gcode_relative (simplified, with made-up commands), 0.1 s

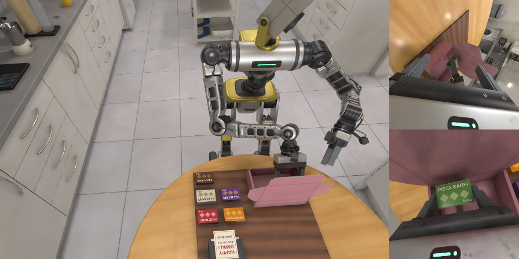R 501 78 858, 67 5 -75, 7 -100 0, 79. L 442 220 921, 69 -44 -57, 48 -30 82, 110. Base. Camera 901 -267 1702, -63 -3 -78, -1 100 -3

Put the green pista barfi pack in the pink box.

T1 G91 G1 X0.5 Y-0.1 Z-3.5 A0.0 B0.0 C0.0 S75.2
